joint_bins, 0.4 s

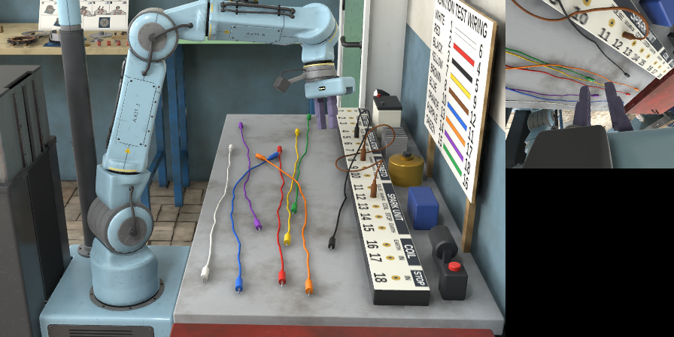R joints -37 9 -30 88 -44 97 -64, 493 26 153, 10 -31 -95, 67 -68 29, 21. Torso joints 275. Base. Camera 412 -1302 597, -5 92 -38, 100 4 -1

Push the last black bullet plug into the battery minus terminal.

143 139 106 125 104 138 50 73 128 128 128 128
